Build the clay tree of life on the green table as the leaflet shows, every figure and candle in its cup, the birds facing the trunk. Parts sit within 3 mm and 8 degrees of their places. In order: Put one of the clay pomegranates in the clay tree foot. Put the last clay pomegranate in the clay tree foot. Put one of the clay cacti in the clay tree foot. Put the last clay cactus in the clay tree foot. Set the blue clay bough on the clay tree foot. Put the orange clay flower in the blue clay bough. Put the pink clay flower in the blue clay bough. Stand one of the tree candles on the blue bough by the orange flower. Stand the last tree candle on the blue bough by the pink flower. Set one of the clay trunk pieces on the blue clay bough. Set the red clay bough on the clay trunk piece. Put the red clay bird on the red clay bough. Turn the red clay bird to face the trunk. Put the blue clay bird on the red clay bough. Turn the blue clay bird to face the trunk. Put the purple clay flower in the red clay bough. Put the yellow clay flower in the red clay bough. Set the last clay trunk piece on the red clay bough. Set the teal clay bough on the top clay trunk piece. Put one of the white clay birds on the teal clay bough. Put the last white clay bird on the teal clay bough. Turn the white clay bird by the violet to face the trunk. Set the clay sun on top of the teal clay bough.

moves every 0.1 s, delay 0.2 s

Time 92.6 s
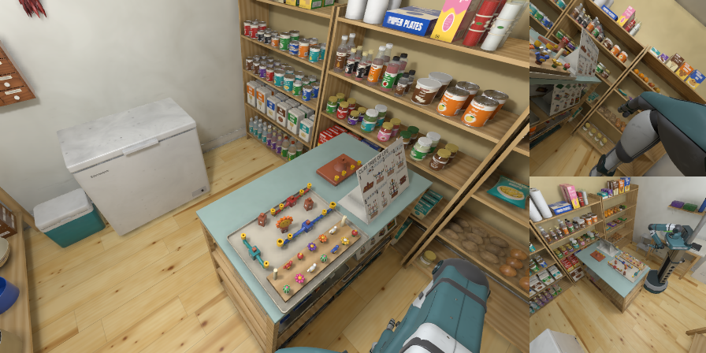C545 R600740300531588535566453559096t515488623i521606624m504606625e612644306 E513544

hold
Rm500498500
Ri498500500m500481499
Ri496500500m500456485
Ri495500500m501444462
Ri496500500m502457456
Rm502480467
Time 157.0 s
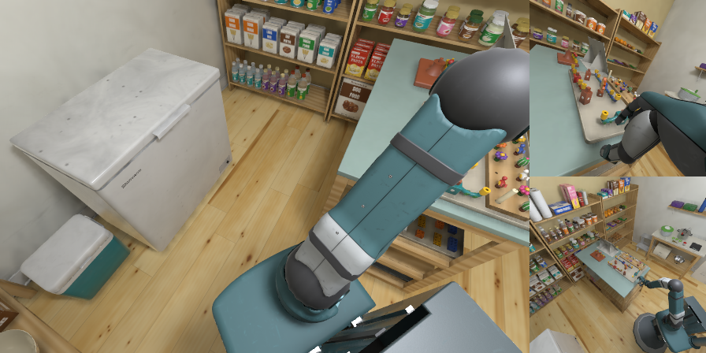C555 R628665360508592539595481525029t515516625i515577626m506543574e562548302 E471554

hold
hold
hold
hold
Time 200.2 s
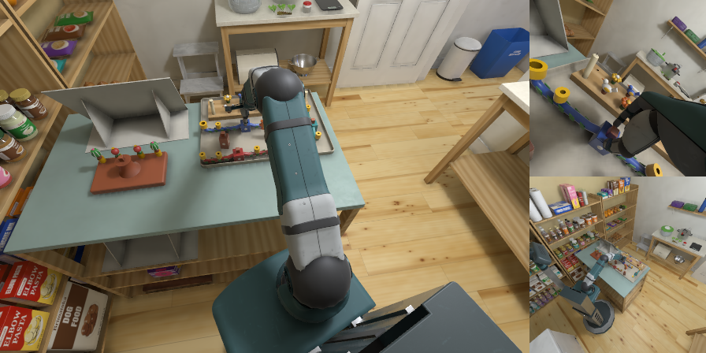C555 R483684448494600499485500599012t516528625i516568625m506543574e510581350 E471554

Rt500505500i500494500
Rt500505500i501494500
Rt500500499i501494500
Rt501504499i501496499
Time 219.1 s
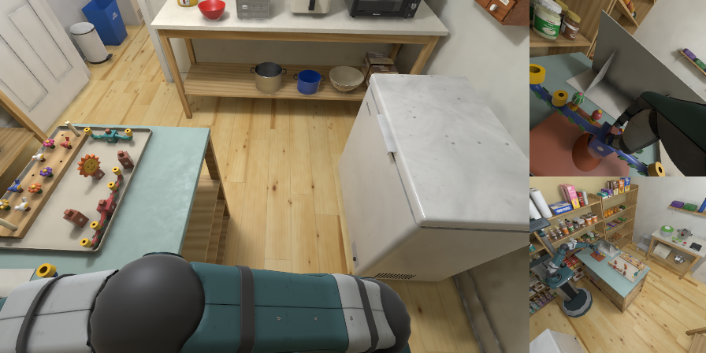C555 R369663245497600493400497504003t515534625i515561626m507545563e478571256 E500554

hold
R501500500t501506499i501493498
Rt500502499i500498499
Rt500499500i500501500
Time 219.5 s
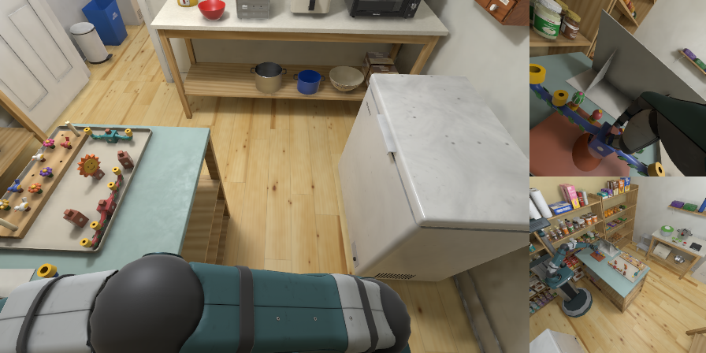C555 R369663245497600493400497504003t515534625i515561626m507545563e478571256 E500554

Rt500497500i500503500
Rt500495500i499505500
R500500500t501483499i500516499m500501503
Rt501480500i500519500m500499507
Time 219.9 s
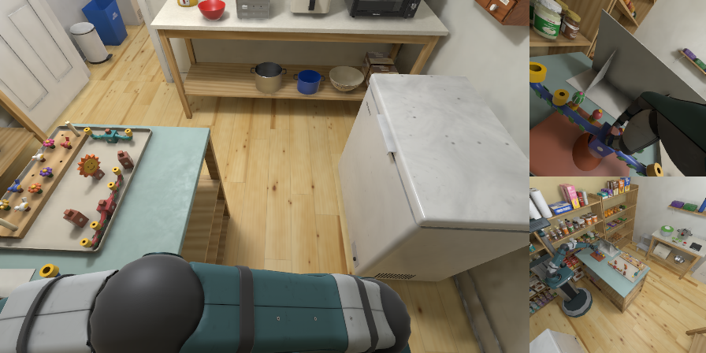C555 R369663245497600493400497504006t515532625i515562626m507545564e478571256 E500554

Rt500484500m500499504
Ri500507500m499500506
Rm499499505
hold
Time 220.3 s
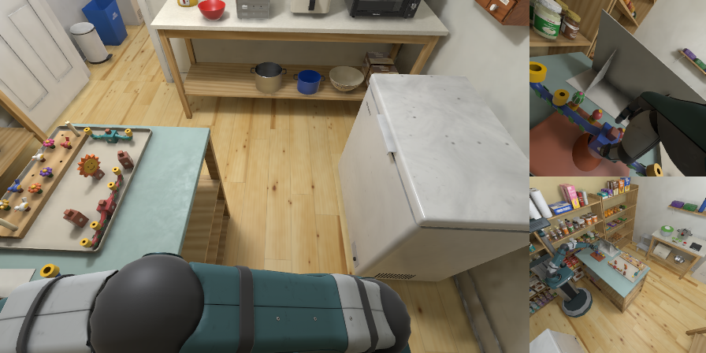C555 R369663245497600493400497504033t515514625i515580626m507544569e478571256 E500554

hold
R500498500
R501491500
R502483501
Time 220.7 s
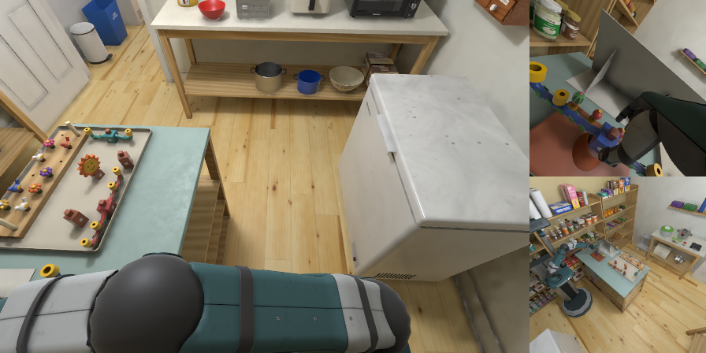C555 R369663245497600493400497504036t515512625i515582626m506543574e478571256 E500554

R507479508499502500500
R514479518499505501500
R524486529498507501500
R530493537497510501500
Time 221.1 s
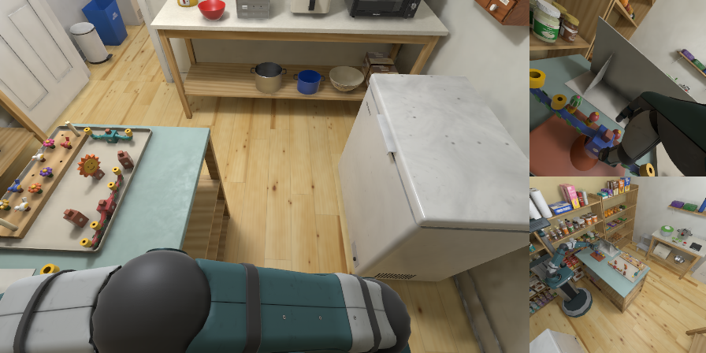C555 R369658245497600493400497504036t515512625i515582626m506543574e480568256 E500554

R533498540497511501500
R534501542497511502500
R534503542497512502500
R534504543497512501500
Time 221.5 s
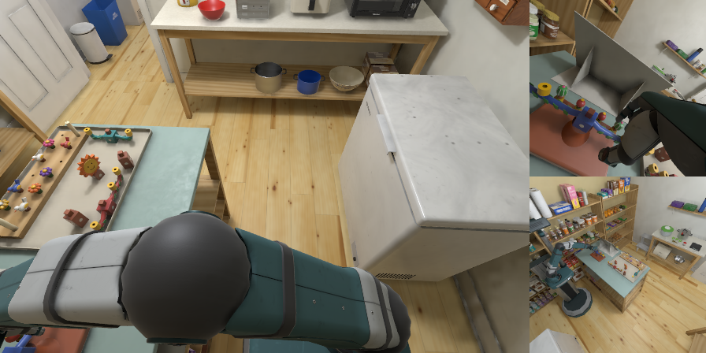C555 R381653260493599489402495518036t515512625i515582626m506543574e490558261 E500554

R534504543497512501500
R534504542497513502500
R532503540497512502500
R529503537498511501500
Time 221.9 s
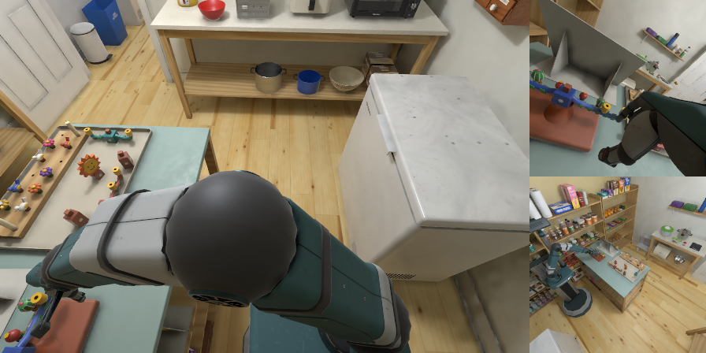C555 R395655277488598486407494535036t515512625i515582626m506543574e499551267 E500554

R524503531498509501500
R519502525499507501500
R514502517499505500500
R509501511499503500500
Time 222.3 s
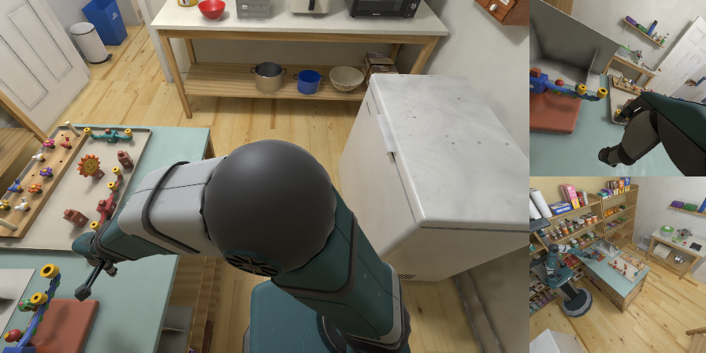C555 R407656291483597484414493551036t515512625i515582626m506543574e505548271 E500554

R504500506500502500500
R502500503
hold
hold
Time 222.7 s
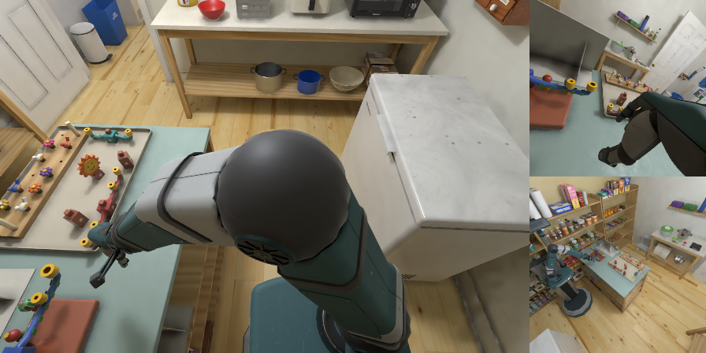C555 R411657296481597484417493555036t515512625i515582626m506543574e507547272 E500554

hold
B504500501
B511500504
B519500508
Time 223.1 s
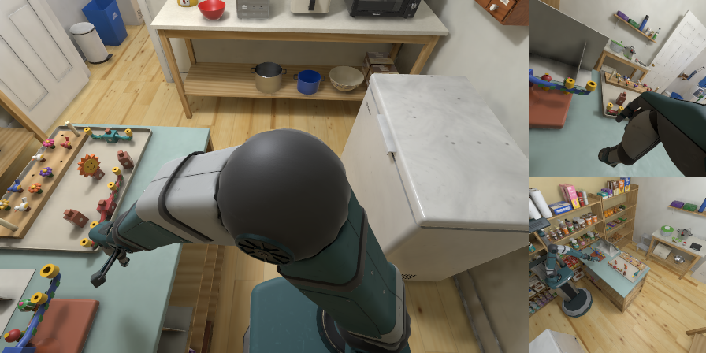C555 R411657297481597485417493555036t515512625i515582626m506543574e507547272 E500554

B526500511
B534500513
B541501516
B548501519
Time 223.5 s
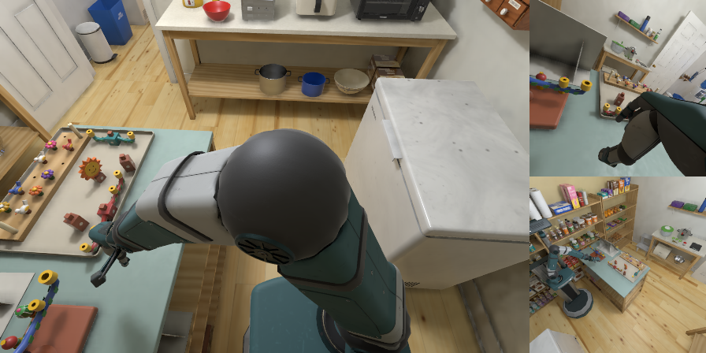C555 R411657297481597485417493555036t515512625i515582626m506543574e507547271 E500554

B553501520
B558501522
B563501524
B567502526
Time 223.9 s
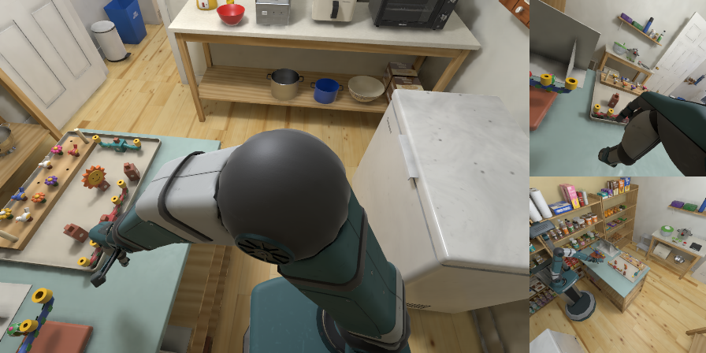C555 R411657297481597485417493555036t515512625i515582626m506543574e507547270 E500554

R499500500 B570502527
B572502527
B574502527
B574502528
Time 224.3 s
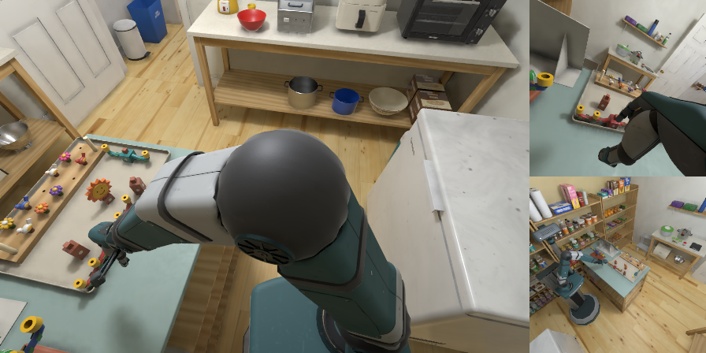C555 R411657296481597484417493555036t515512625i515582626m506543574e507547272 E500554

B573502527
B571502527
B569502527
B566502525
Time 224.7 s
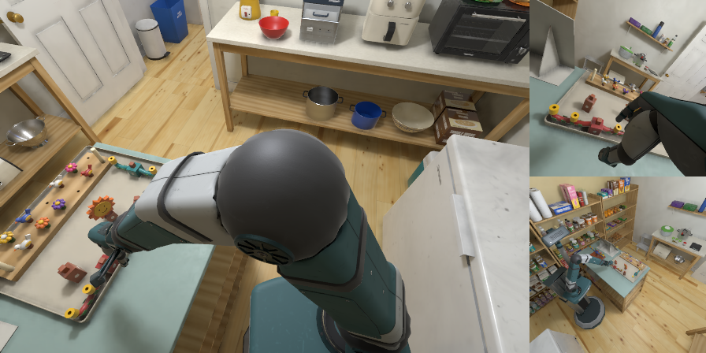C555 R411657296481597484417493555036t515512625i515582626m506543574e507547272 E500554

B562501523
B558501521
B552501520
B546501518
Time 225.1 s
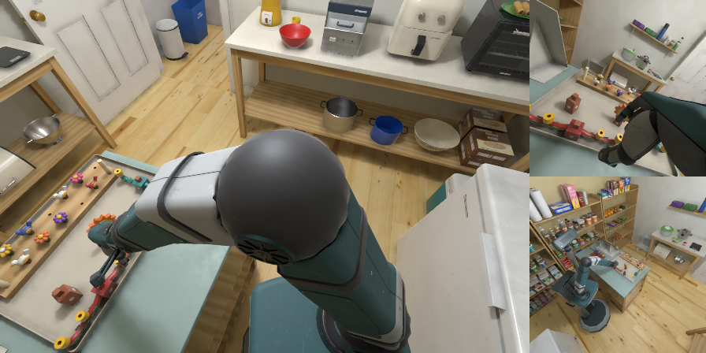C555 R411657296481597484417493555036t515512625i515582626m506543574e507547269 E500554

R501500500 B539501515
B532501512
B525500509
B518500505
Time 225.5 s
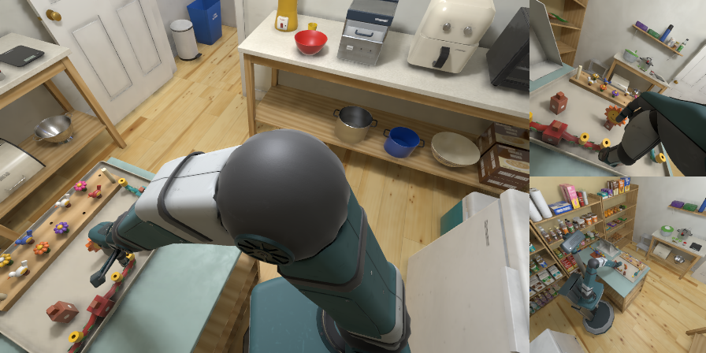C555 R411657296481597484417493555036t515512625i515582626m506543574e507547271 E500554

B509500504
B502500504
B500500510
B500500520
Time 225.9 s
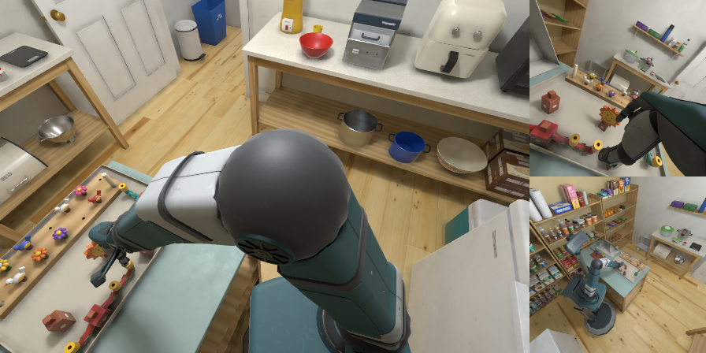C555 R411657296481597484417493555036t515512625i515582626m506543574e507547272 E500554

R500500500 B500500530
B500500539
B500500548
B500500556
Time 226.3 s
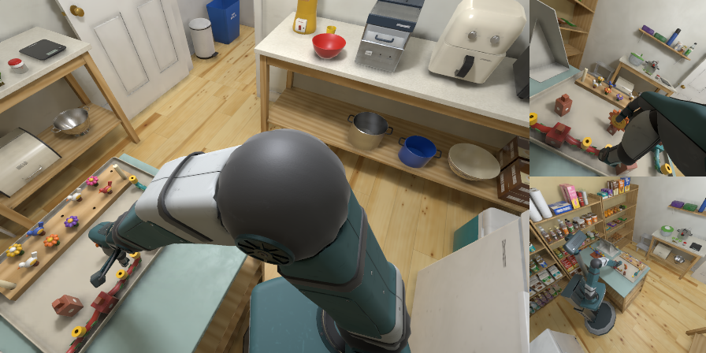C555 R411657296481597484417493555036t515512625i515582626m506543574e507547273 E500554

R500500500 B500500563
B500500569
B500500574
R500500499 B500500578
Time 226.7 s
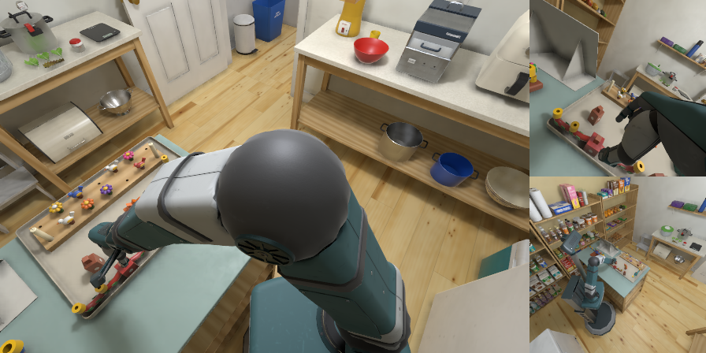C555 R411657296481597484417493555036t515512625i515582626m506543574e507547272 E500554

R500500499500500500500 B500500581
B500500583
R500499500 B500500583
B499500582
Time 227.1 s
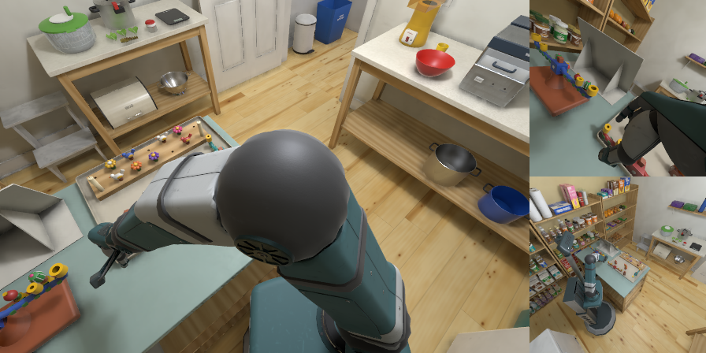C555 R411657296481597484417493555036t515512625i515582626m506543574e508547273 E500554

B499501580
B500501577
B500501573
B500501567
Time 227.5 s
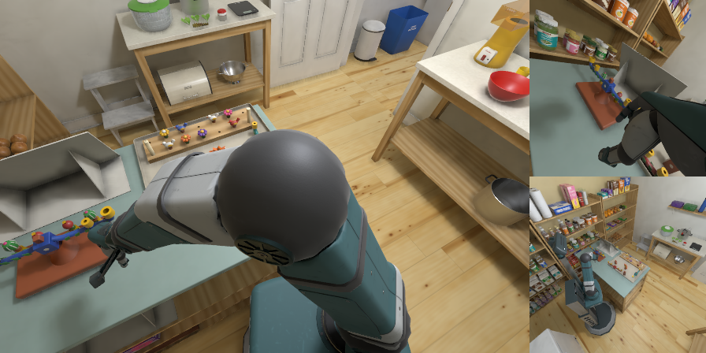C555 R411657296481597484417493555036t515512625i515582626m506543574e508547274 E500554

B500501560
B500501552
B500501544
R501500501 B500501535
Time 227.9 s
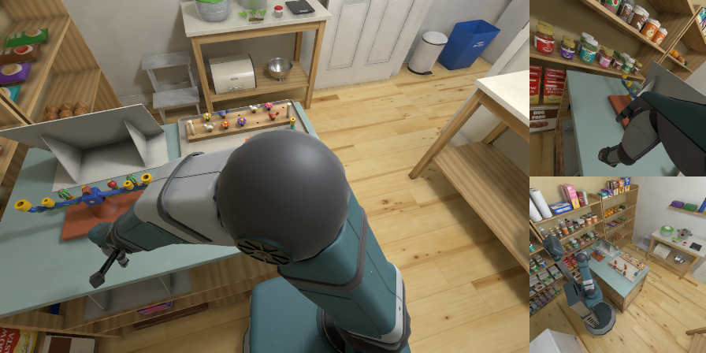C555 R411657296481597484417493555036t515512625i515582626m506543574e508547273 E500554

B500501526
B500501516
R500500501
hold
